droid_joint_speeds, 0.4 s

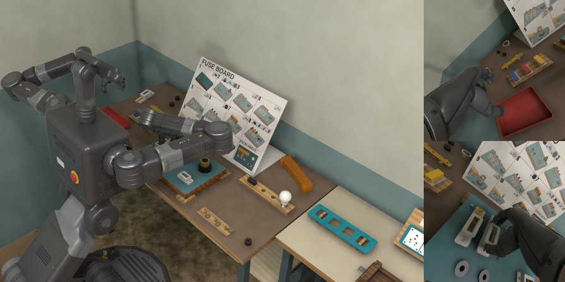R joints 97 15 -97 127 52 -98 110, 374 15 77, 0 0 -100, 100 1 0, 50, tips 15 13 124, 24 78 125, 6 78 125, -10 43 56, -22 42 51. L joints 123 102 -98 130 80 -75 30, 362 407 172, 0 0 -100, -100 0 0, 69, tips 15 -5 124, 24 -89 126, 6 -89 125, -10 -40 66, -22 -39 59. Torso joints 226. Base. Camera -507 -1193 1272, 53 58 -62, 74 -67 1

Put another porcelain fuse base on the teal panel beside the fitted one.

[-0.04, 0.00, -0.05, -0.01, -0.07, 0.02, 0.01, 0.63, 0.000, 0.000, 0.000, 0.000, 0.000, 0.000, 0.000, 0.000, 0.000, 0.000, 0.000, 0.000, 0.000, 0.000, 0.000, 0.00, 0.00, 0.00, 0.00, 0.00, 0.00, 0.00, 0.28, 0.000, 0.000, 0.000, 0.000, 0.000, 0.000, 0.000, 0.000, 0.000, 0.000, 0.000, 0.000, 0.000, 0.000, 0.000, 0.000, 0.000, 0.000, 0.000]
